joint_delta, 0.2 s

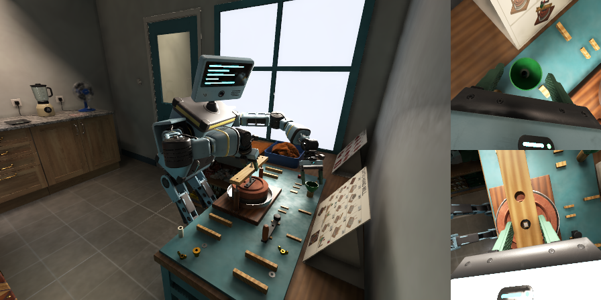R joints 130 47 -95 126 -80 60 -12, 414 -80 205, 7 47 -88, 100 -1 7, 50. L joints 123 27 -112 68 -68 47 -21, 684 141 97, 28 -38 -88, -81 -59 0, 86. Torso joints 393. Base. Camera 800 -944 651, -49 79 -35, 85 53 1

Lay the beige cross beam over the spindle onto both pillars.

R483502491505476488503491 B500500500
